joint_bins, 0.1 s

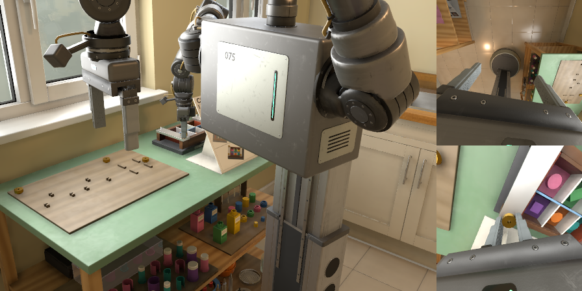R joints 73 135 -138 88 -30 14 -96, -162 -693 83, 0 0 -100, -62 -78 0, 27. L joints 150 -3 -134 104 -29 49 -161, 456 34 452, 0 0 -100, 0 -100 0, 110. Torso joints 871. Base. Camera 716 634 693, -58 -72 -38, -79 62 2

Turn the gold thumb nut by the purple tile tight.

135 132 133 125 116 126 162 43 128 128 128 128 128 127 128 255 129 128 128 128
